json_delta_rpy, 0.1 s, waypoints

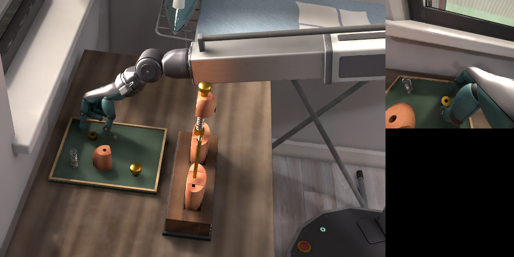R 890 -274 42, 28 34 -90, 76 -65 -1, 22, tips 15 19 122, 15 76 123, 6 36 87, -9 31 79, -18 32 71. Base. Camera 1021 770 1053, -26 -68 -69, -96 28 9

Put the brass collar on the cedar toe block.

{"arm": {"position": {"x": 0.0, "y": 0.0, "z": -4.0}, "rotation": {"roll": 0.4, "pitch": 0.0, "yaw": -0.1}, "grip": 0.21, "thumb": {"thumb_x": 0.0, "thumb_y": 2.0, "thumb_z": 0.0}, "index": {"index_x": 0.0, "index_y": -4.0, "index_z": 0.0}, "ring": {"ring_x": 0.1, "ring_y": -0.4, "ring_z": -1.4}, "little": {"little_x": 0.2, "little_y": 0.2, "little_z": 0.6}}, "base": {"forward": -0.1, "left": 0.0, "turn_left": 0.0}}
